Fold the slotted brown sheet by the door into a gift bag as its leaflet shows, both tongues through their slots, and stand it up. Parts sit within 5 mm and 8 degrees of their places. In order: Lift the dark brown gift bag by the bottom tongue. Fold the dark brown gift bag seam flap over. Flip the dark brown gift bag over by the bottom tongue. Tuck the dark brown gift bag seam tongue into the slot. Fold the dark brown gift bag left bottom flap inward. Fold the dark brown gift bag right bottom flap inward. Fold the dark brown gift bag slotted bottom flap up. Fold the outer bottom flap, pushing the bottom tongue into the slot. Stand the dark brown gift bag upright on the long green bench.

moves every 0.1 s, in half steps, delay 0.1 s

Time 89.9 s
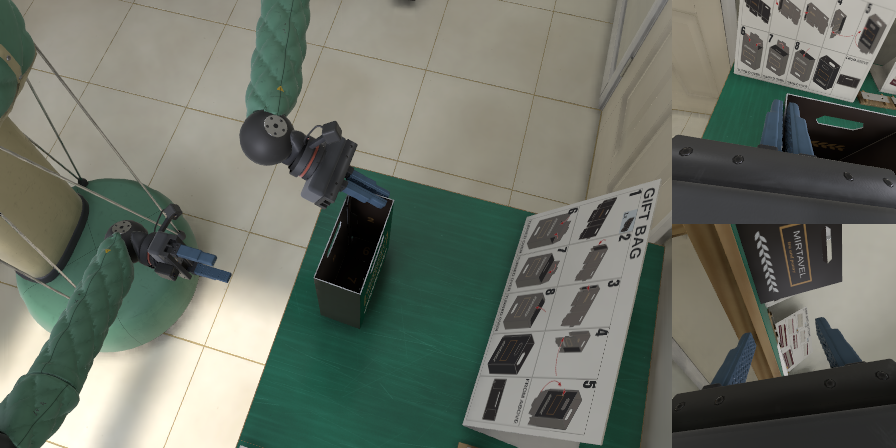C566 R437785354592483466484401506070e364738262 L513741367585543469465500406017e466711510

hold
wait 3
L493488505
L487478507
L479464510e504484502
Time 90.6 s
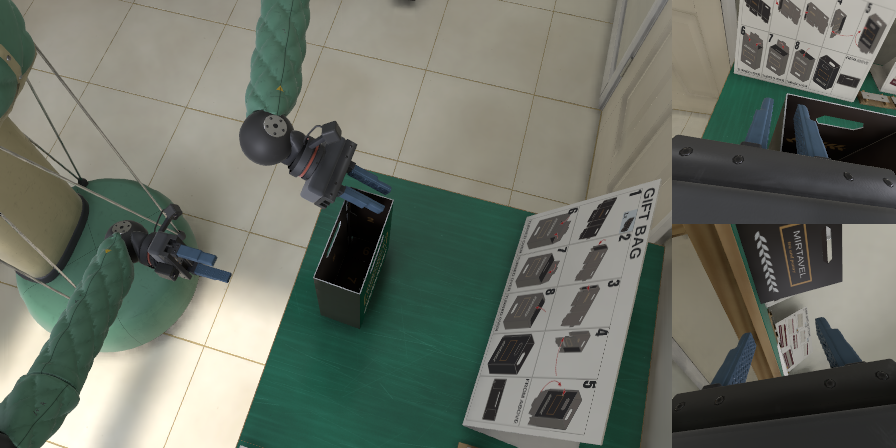C566 R437785354592483466484401506070e364738262 L513741367585543469465500406026e466711510

L470452515500500500540e505476507
L466442523500500500540
L465442533500500500540
L466440543500500500540
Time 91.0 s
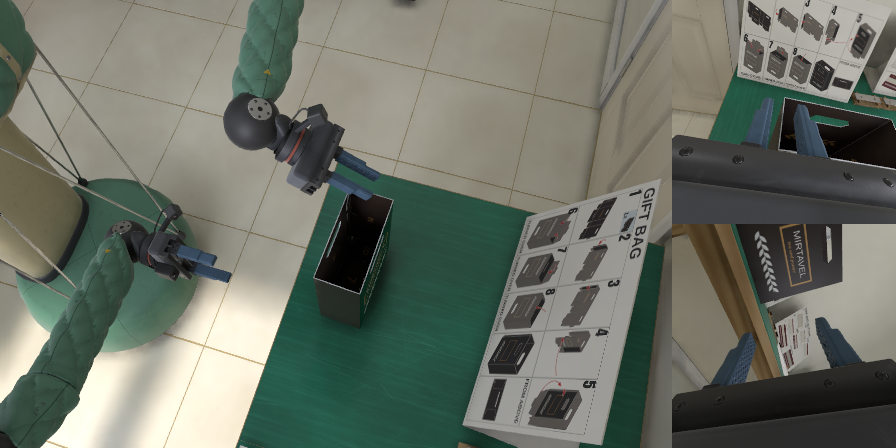C566 R437785354592483466484401506070e364738262 L507730371585542469465500406040e467705515

L467446547500500500519
L474458538
L483474527
L491484513
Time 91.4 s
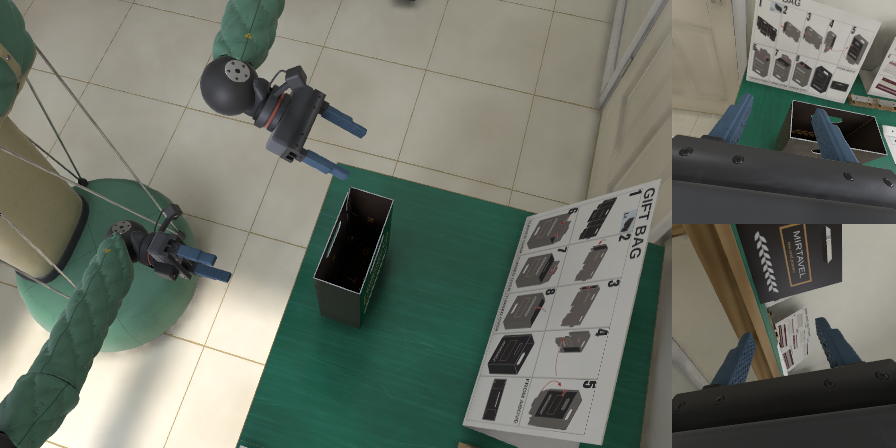C566 R437785354592483466484401506070e364738262 L501721379585542468465500406070e466701521

hold
hold
hold
L498498500495490508460
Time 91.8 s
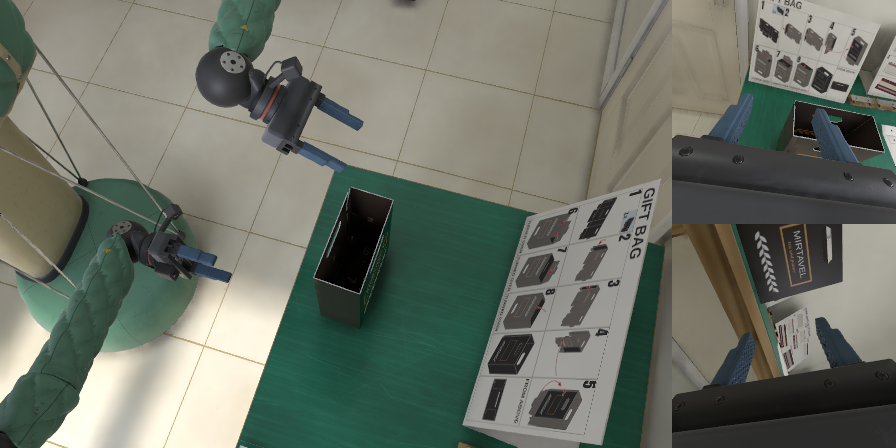C566 R438785354592483466484401506070e364738262 L500720380585543469465500406070e466700522

L498500498492480515460
L499502494487468527460
L499506490482454536460
L497506488482446542479
